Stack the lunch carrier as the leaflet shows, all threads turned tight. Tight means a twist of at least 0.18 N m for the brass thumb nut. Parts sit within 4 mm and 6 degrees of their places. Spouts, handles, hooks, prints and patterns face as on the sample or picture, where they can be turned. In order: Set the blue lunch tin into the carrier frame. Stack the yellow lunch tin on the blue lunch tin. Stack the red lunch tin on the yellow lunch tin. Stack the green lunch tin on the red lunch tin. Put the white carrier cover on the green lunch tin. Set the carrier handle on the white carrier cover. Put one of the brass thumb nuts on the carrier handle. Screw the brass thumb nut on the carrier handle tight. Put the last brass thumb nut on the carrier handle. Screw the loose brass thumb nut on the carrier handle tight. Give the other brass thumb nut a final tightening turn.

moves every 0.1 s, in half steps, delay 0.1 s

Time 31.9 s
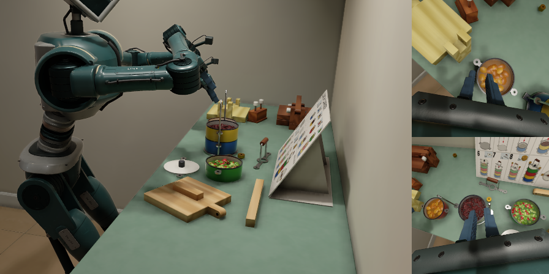C519 R510584625560579514522501402016e486558546 L514619710549585517533500406022e422584736

R515448406499508502500e481466416 L501536503
R516454404499508502500e472464414 L501516498
R517456401499508502500e468470414
R516458400499508502500e466482417 L500500500
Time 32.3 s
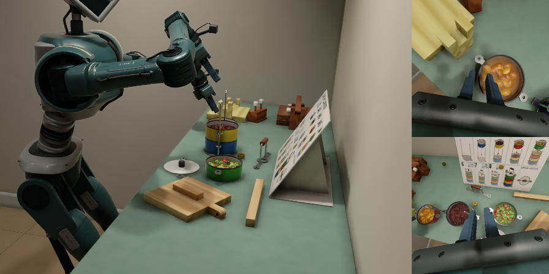C519 R512574605559580510516501401016e482549528 L514628711548586518536499407022e422586735

R514464399499508502500e464494421
R514468399499508502500
R514472399499508502500
R510478406499508502500
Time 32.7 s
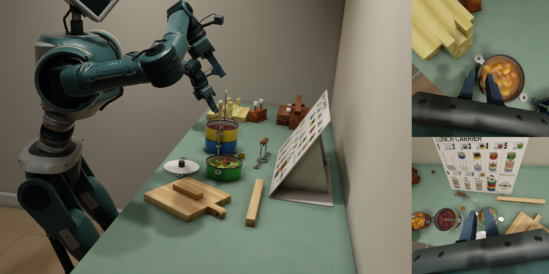C519 R516565582559581507510501401016e472548508 L514629711548586518536499407022e422586735

R507486416500506500500
R503492441500504500500
R503496463
R501500485499502502500
